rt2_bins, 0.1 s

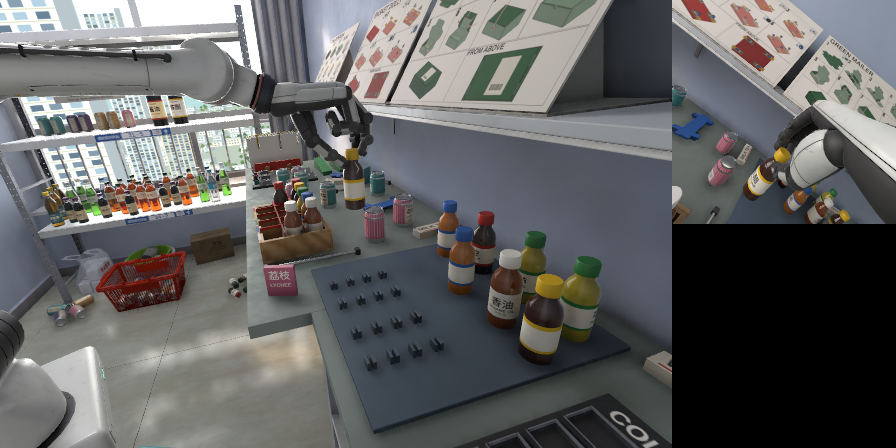R 724 -158 1093, 46 -14 -88, 84 -25 48, 21, tips 21 45 176, 33 85 178, 9 88 177, -14 60 80, -31 60 72. Base. Camera 291 -667 1219, 55 74 -39, 78 -63 -8

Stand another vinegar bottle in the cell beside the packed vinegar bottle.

0 127 144 132 128 128 125 243 128 128 128 128 128 128 128 128 128 128 128 128 128 128 128 128 128 128
